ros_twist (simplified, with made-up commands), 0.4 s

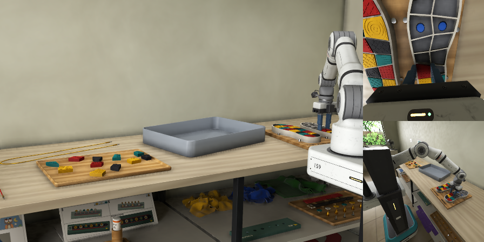R -361 -548 59, 0 0 -100, -100 4 0, 37. Base. Camera 1242 1019 492, -46 -87 -19, -88 47 1

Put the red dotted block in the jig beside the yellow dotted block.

twist: {linear: {x: -0.001, y: 0.000, z: -0.001}, angular: {x: 0.00, y: 0.00, z: 0.00}}
gripper: {position: 0.052}
cmd_vel: {linear: {x: 0.000, y: 0.000}, angular: {z: 0.000}}
